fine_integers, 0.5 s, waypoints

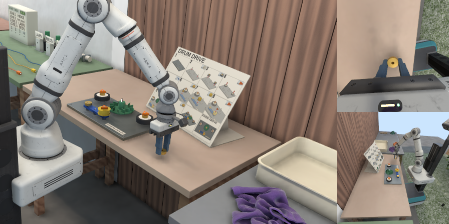R 318 -342 23, 0 -1 -100, -99 12 0, 29. Camera -731 -1004 706, 78 49 -39, 56 -82 11
31779,-34212,2282,20762,-23476,40,2923

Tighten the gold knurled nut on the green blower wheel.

40036,-18505,7168,26526,-16782,28,0
